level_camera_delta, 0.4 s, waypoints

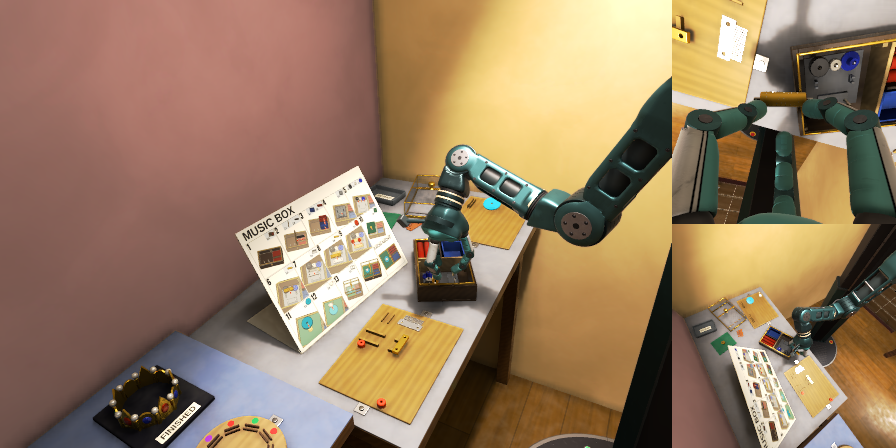R 186 625 880, 0 100 0, 69 0 72, 38, tips 0 -29 153, 26 15 153, -19 11 150. Base. Camera 734, -5 48 87, 99 10 0

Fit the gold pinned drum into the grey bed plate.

R522523571500485500483t500510497i487493495m504497498 B500500500
